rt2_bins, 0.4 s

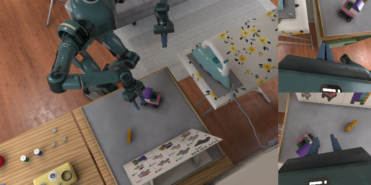R 525 -326 142, 50 -13 -85, -18 -98 4, 38. L 454 72 129, 42 -50 -75, -78 -63 -1, 3. Base. Camera 779 -800 1391, -21 38 -90, 86 51 1

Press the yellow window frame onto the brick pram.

0 136 81 121 124 117 69 167 128 128 128 128 128 128 240 128 128 128
